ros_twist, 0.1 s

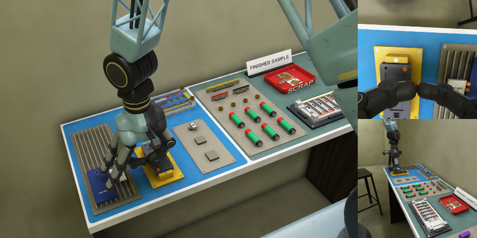R 588 152 51, 1 0 -100, 0 100 0, 0, tips 0 -13 158, 30 105 172, 0 10 160, -30 103 173. Base. Camera -24 287 670, 73 -28 -62, -40 -91 -7

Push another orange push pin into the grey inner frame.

twist: {linear: {x: -0.042, y: -0.097, z: -0.003}, angular: {x: 0.00, y: 0.00, z: 0.00}}
gripper: {position: 0.000}
thumb: {thumb_x: 0.000, thumb_y: 0.000, thumb_z: 0.000}
index: {index_x: 0.000, index_y: 0.000, index_z: 0.000}
middle: {middle_x: 0.000, middle_y: 0.000, middle_z: 0.000}
ring: {ring_x: 0.000, ring_y: 0.000, ring_z: 0.000}
cmd_vel: {linear: {x: 0.000, y: 0.000}, angular: {z: 0.00}}
